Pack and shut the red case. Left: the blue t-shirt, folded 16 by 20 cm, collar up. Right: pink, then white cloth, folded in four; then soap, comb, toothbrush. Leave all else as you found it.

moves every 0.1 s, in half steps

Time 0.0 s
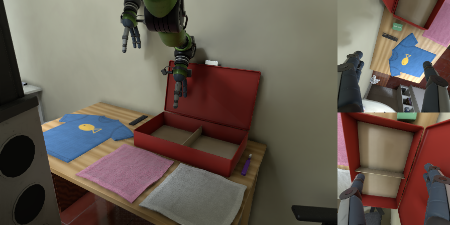C523 R511585492500600500524500597126t500425646i512574647m488574647e495499429 L455535527500600500476500403126t500575645i512426647m488426647e419449473

R498496496 L495496493
L494498492
L495502493502498499500
L495510493502496499500
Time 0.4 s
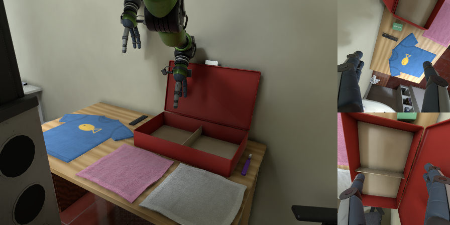C523 R511585492500600500524500597126t500425646i512574647m488574647e495499429 L455536527500600500476500403126t500575645i512426647m488426647e418450472

L496520495504492498500
L493532494504490498500
L493544494506486500500e488566486
L491554493508484499500e484582483
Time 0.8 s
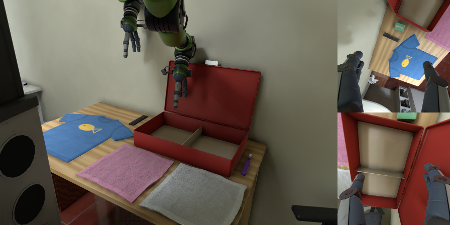C523 R511585492500600500524500597126t500425646i512574647m488574647e495499429 L455542527500600503482503402126t500575645i512426647m488426647e417456471

L489564489508480499500e479596474
L485570485507476497500e474598469
L483576479509474496500e470602465
L480580472509472496500e466606455
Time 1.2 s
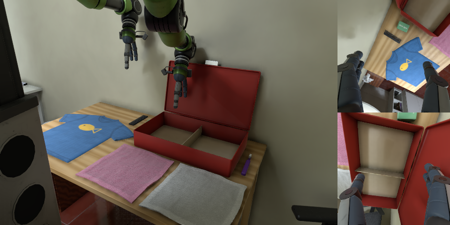C523 R511585492500600500524500597126t500425646i512574647m488574647e495499429 L454554526501600507495507400126t500575645i512426647m488426647e414473466

L475582465509470496500
L471582456509468496500
L468578448508466494500
L463574437507464495500
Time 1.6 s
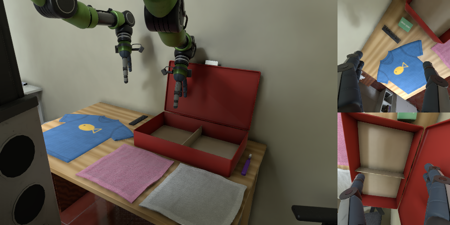C523 R511585492500600500524500597126t500425646i512574647m488574647e495499429 L449567519501599512513512402126t500575645i512426647m488426647e407492456

L459568428506464493500
L456562419504462494500
L454554409503462492500
L450544401501464493500
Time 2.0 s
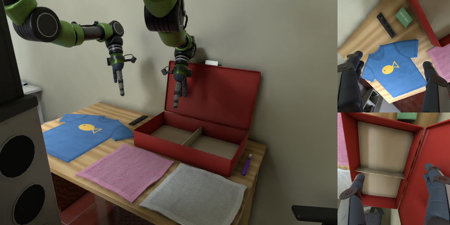C523 R511585492500600500524500597126t500425646i512574647m488574647e495499430 L443577507502599515534513407126t500575645i512426647m488426647e397509440

L450534395501464493500
L449522393499466492500
L450512391499468492500
L451504393499470492500
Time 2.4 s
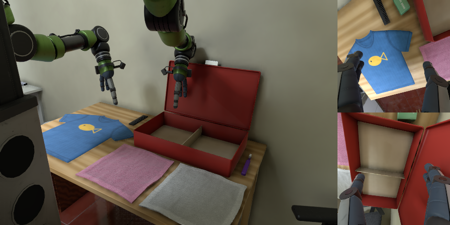C523 R511585492500600500524500597126t500425646i512574647m488574647e496498430 L435581490503599515551511415126t500575645i512426647m488426647e387520421

L454496395497472493500
L459490400497474493500
L464484407495476493500
L467482414495480493500
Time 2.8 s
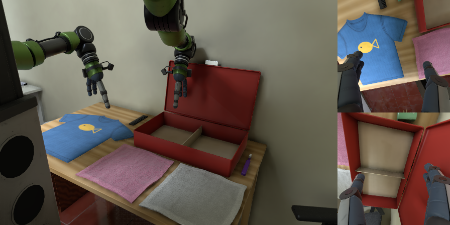C523 R511585492500600500524500597126t500425646i512574647m488574647e496498430 L429579474505599514564508423126t500575645i512426647m488426647e377525403

L471480425496482495500
L476480436496486495500
L481482449497488497500
L487486462497492497500
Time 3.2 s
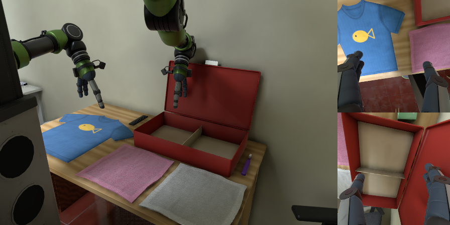C523 R511585491500600500524500597126t500425646i512574647m488574647e496498430 L425576464506599512570504429126t500575645i512426647m488426647e372526392

L492492475499494498500
L495494487
L497498493
hold
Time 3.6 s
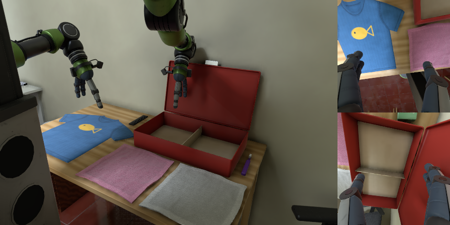C523 R511585492500600500524500597126t500425646i512574647m488574647e496498430 L424576461507599512571504430126t500575645i512426647m488426647e371526389

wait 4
L498498496
hold
hold
hold
R497502497502502499500 L500500496t500499500i500501500m500501500
R496506495504506498500t500501500i500499500m500499500 L502502490498498501500t500498500
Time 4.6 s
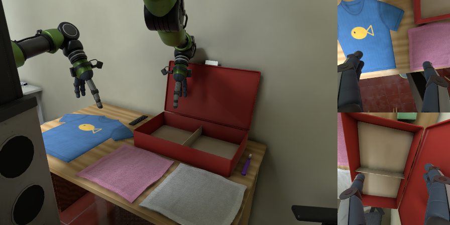C523 R511585492500600500525500597126t500425646i512574647m488574647e496498430 L424576461507599512571504430126t500575645i512426647m488426647e370526389

R492512490508514499500t500505502i500497501m500497501 L505506481t500495502i500504502m500504502
R488518488514522496500t500503500i500497500m500497500 L508510473498496501500t500497500i500503500m500503500
R487520484518528497500t500505502i500496501m500496501 L511514465498496501500t500495501i500504501m500504501
R483520481520532496500t500512503i500490503m500490503 L514518460498494501500t500488503i500509502m500509502
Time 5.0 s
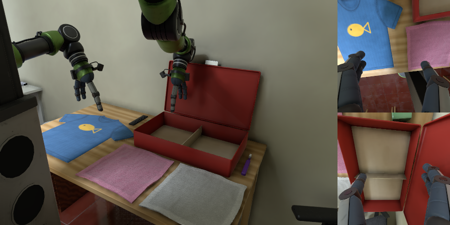C523 R509588490502600507536492593123t500430647i512570647m488570647e494504424 L426577457506599511573504431122t500570646i512431648m488431648e369525387

R481516475521534498500t500502500i500499500m500499500 L515518457497494499500t500497499i500503499m500503499
R478512472521536498500t500505501i500496501m500496501 L517520456497494499500t500499499
R477506471519536499500t500495497i500503498m500503498 L517520456497494499500t500502497i500500498m500500498
R476502469520536500500t500499498i500500498m500500498 L517520456496494502500t500498499i500502499m500502499
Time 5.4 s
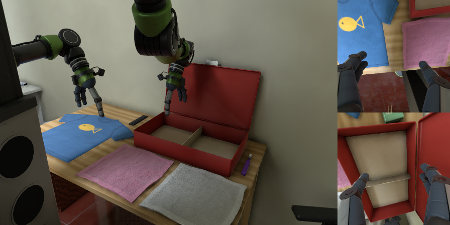C523 R506590486506598517554482583116t500434647i512567648m488567648e491513411 L428581450506599510575503434114t500566646i512434647m488434647e367525383

R477498466518536501500i500500498m500500498 L515522457i500504500m500504500
R477494464518536501500t500502499i500498499m500498499 L515522457496494502500t500495501i500504501m500504501
R477492460516536502500t500503500i500496500m500496500 L517522458t500497500i500503500m500503500
R476490458514536503500t500504500i500495500m500495500 L517520458497494499500t500495501i500504501m500504501
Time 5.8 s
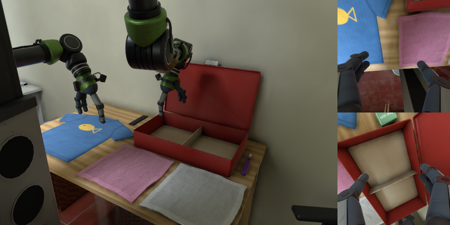C523 R503589481510596525569475568112t500435646i512564647m488564647e488520398 L431584444504600508577502436105t500561646i512439647m488439647e364525381

R475490456511536506500t500504500i500495500m500495500 L517520458497494499500t500487501i500510501m500510501
R475490456509536507500t500504500i500495500m500495500 L517522458497494499500t500497499i500503499m500503499
R475494454508534508500t500504500i500495500m500495500 L517522458498494501500t500498499i500502499m500502499
R475498454505534507500t500504500i500495500m500495500 L517522458496494502500t500499499i500502499m500502499
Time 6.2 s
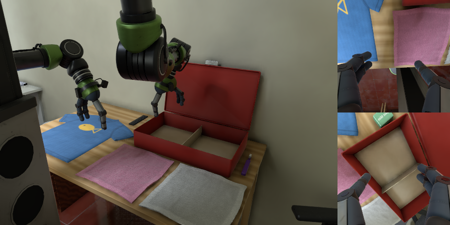C523 R499588474512595528582475552101t500440646i512558647m488558647e485523386 L434588437504600507579501439095t500556646i512444647m488444647e361524380

R476502452503534507500i500496500m500496500 L517522458496494502500i500504500m500504500
R476506452499536509500t500504500i500495500m500495500 L517522458496494502500t500496500i500505500m500505500
R477512449496536510500t500504500 L517524458497494499500t500496500i500505500m500505500
R476518447493536509500i500495500m500495500 L518524460497494499500i500502500m500502500
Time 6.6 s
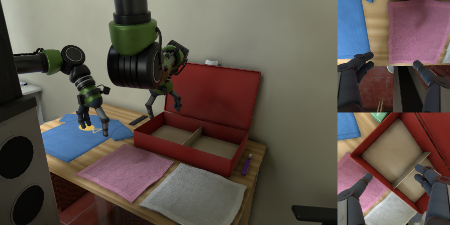C523 R495589466512596525592479534092t500444646i512553647m488553647e482525376 L437592431503600505581501441085t500551646i512449647m488449647e359524380

R477526445490536508500t500504500 L518524460497494499500t500488500i500509500m500509500
R475530445489536509500t500504500i500495500m500495500 L518522460498496501500t500495500i500505500m500505500
R474532448487536510500i500496500m500496500 L518522460498496501500t500496500i500505500m500505500
R472532449487536510500t500504500i500495500m500495500 L518524460498496501500t500495500i500504500m500504500
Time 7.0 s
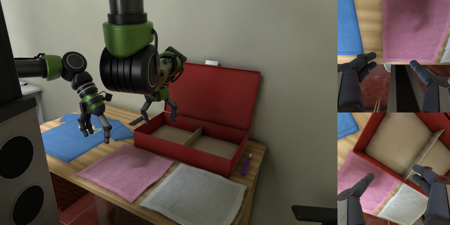C523 R491594458512598516598486516083t500448646i512548647m488548647e480526369 L440596424502600504583501444073t500545646i512455647m488455647e357524381

R469532452489536509500t500504500i500496500m500496500 L518524460498496501500t500487498i500510499m500510499
R468530455489536509500t500504500i500495500m500495500 L518524460498496501500t500497500i500505500m500505500
R468528459491534510500t500504500i500495500m500495500 L518524460498496501500t500496500i500504500m500504500
R467526462491534510500t500504500i500495500m500495500 L518524460497496499500t500502500
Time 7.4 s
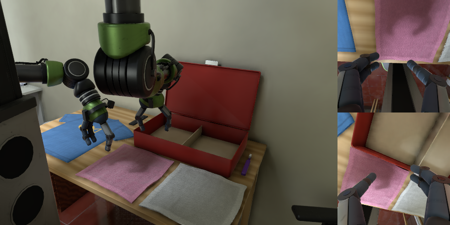C523 R486599451509599508600491497073t500453646i512543647m488543647e479526364 L443600418501600503584501446060t500538645i512461646m488461646e356524382

R469524467493536509500t500504500i500495500m500495500 L518526460496496500500i500502500m500502500
R469522472492536508500t500508500i500495500m500495500 L519526462496496502500t500498500i500504500m500504500
R469518478494536507500t500504500i500495500m500495500 L519526462498496501500t500495500
R469516483494536507500t500507500i500495500m500495500 L519526462498496501500t500497500
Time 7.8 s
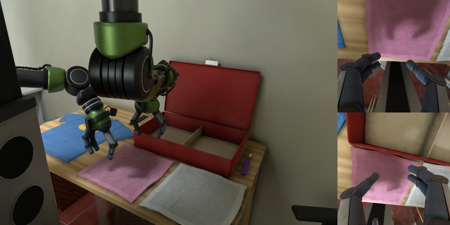C523 R482603446506600502597495477062t500459646i512538647m488538647e478526360 L447604412501600502585500448054t500535645i512464647m488464647e356524385

R471514488497536508500i500495500m500495500 L519526462498496501500t500496500i500503500m500503500
R472512496499536507500t500505500i500495500m500495500 L520526464498496501500t500489498i500509499m500509499
R477508501500534506500t500505500i500495500m500495500 L518524464498496501500t500499500i500501500m500501500
R481506506500530504500t500505500 L517522469497496499500t500492499i500507499m500507499
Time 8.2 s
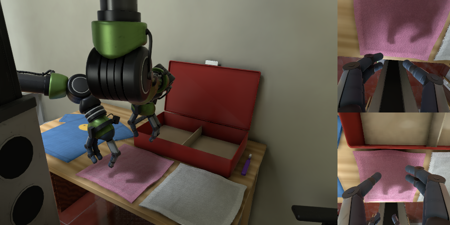C523 R477605445502600500591498458051t500465646i512532647m488532647e478525357 L450608407500600501586501450044t500530644i512469646m488469646e358524387

R485502506500522504500t500506499i500496500m500496500 L512516476t500503501i500500501m500500501
R490500506502514504500t500513497i500490498m500490498 L508510484
R493500503501508502500t500501500i500499500m500499500 L504506490
hold
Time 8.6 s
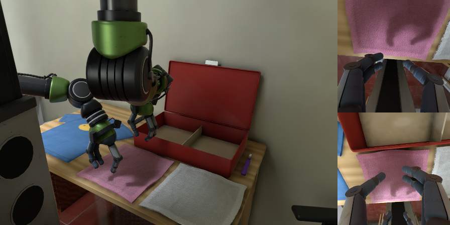C523 R476605447500600500587500451037t500472645i512527646m488527646e478525356 L451610404500600500587500450045t500531645i512469647m488469647e359525388

Rt500495501
hold
hold
Ri500501500m500501500
hold
hold
R499498498
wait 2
R499504498 L498504501
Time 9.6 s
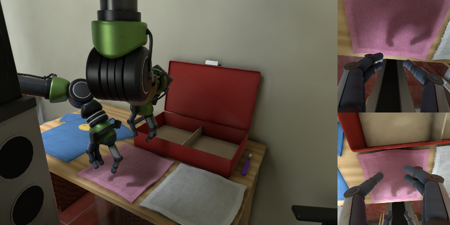C523 R475605446500600500587500451045t500468645i512530647m488530647e478525356 L451610404500600500587500450045t500531645i512469647m488469647e359525388

R500512500 L498508501
R501528502 L498518505
R502542506 L496526506
R502554506 L495534509
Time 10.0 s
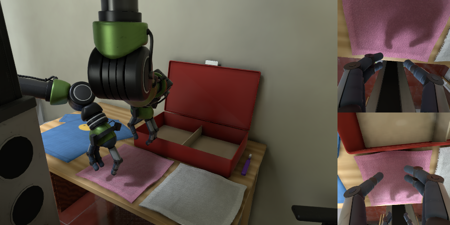C523 R476610447500600500587500451045t500468645i512530647m488530647e478525358 L451613405500600500587500450045t500531645i512469647m488469647e360525388

R500558506 L497538508
R500556506 L499540507
R500554504 L498540505
R501548502 L497538503
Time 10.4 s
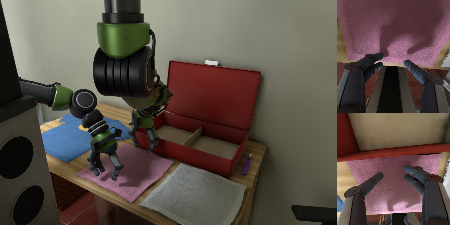C523 R476618448500600500587500451045t500468645i512530647m488530647e479526362 L451619406500600500587500450045t500531645i512469647m488469647e362525389

R500542500 L496534502
R499534498 L500530500
R499526498 L499524498
R499516498 L499518498
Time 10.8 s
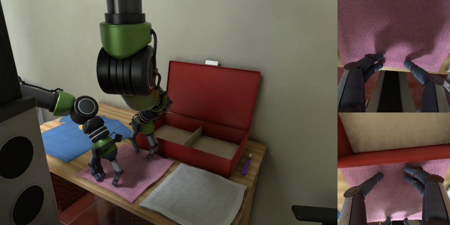C523 R476625448500600500587500451045t500468645i512530647m488530647e479526366 L451625406500600500587500450045t500531645i512469647m488469647e365525390

R499510498 L499512498
L499506498
hold
hold
R499502498 L499502498i500501499m500501499
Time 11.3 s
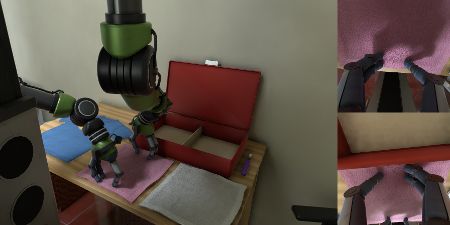C523 R476626448500600500587500451045t500469645i512530647m488530647e479526367 L451626406500600500587500450045t500531645i512469647m488469647e366525390

R499504498 L499504498
L499506498
R499504498 L499506498
R499504498
hold
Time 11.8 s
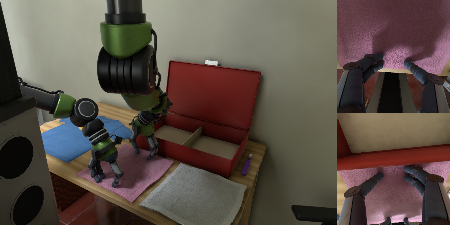C523 R476626448500600500587500451045t500469645i512531646m488531646e480526367 L451626406500600500587500450045t500531645i512469646m488470646e366525390

Lm500500501
Li500500501
hold
Lt500501501
Rt500503500i500498500m500497500 L499504498501500502500t500497500i500502500m500502500
R499504498498500496500t500510498i500492499m500492499 L499504498502500504500t500489498i500508499m500508499
Rt500519495i500486497m500486497 L499504498502500506500t500480494i500515497m500515497
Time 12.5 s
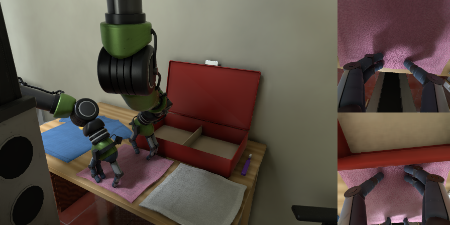C523 R476626448501600500587499451041t500471645i512529646m488529646e480526367 L451626406499600501587501450041t500529645i512471646m488471646e366526390

R499504498498500496500t500525491i500480494m500480494 Lt500475490i500520494m500521494
Rt500519494i500484496m500484496 Lt500482494i500516496m500516496
Rt500507499i500491499m500492499 Lt500494499i500508499m500508499
Rt500498503i500499502m500499502 Lt500503504i500500502m500500502
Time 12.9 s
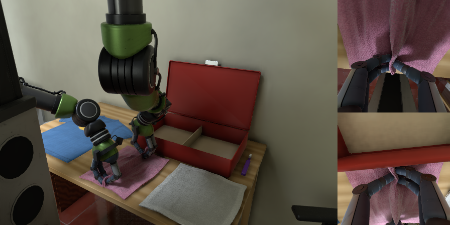C523 R476627448502600499587497451003t500492639i512512642m488512642e480526367 L451627406497600501587503450003t500508639i512488643m488488643e367526391

Rt500496504i500501502m500501502 L499500498t500504504i500499502m500499502
Rt500494503i500503502m500503502 Lt500506504i500497502m500497502
Rt500489503i500508502m500508502 Lt500510503i500493502m500492502
Rt500487503i500511502m500511502 Lt500513503i500490502m500490502
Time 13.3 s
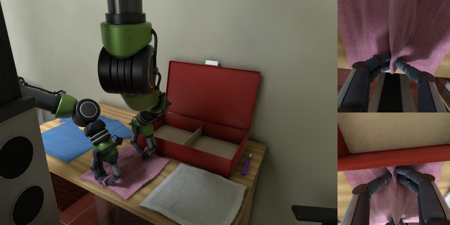C523 R476627448502600499587497451010t500486643i512514644m488514645e480526367 L451627406498600501587503450011t500514643i512486645m488486644e367526391

Rt500488503i500511502m500511502 Lt500512503i500490502m500489502
Rt500490503i500509502m500509502 Lt500511503i500491502m500491502
R499502498t500494502i500505502m500505502 Lt500507502i500495502m500495502
Rt500500501i500499500m500499500 Lt500504501i500498501
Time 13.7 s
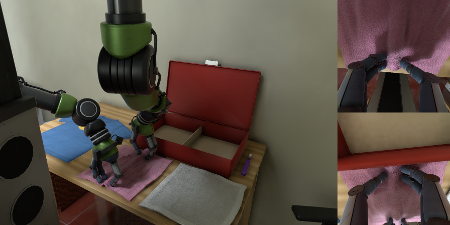C523 R476626448502600499587498451029t500477645i512523646m488523646e480526367 L451626406498600501587503450028t500522645i512477646m488477646e367525391

Rt500507498i500494499m500493499 Lt500496499i500504499m500504499
Rt500513496i500489497m500489497 Lt500490498i500508498m500508498
Rt500516494i500487496m500487496 Lt500485495i500513496m500512496
Rt500517493i500486495m500486495 Lt500479491i500517494m500517494
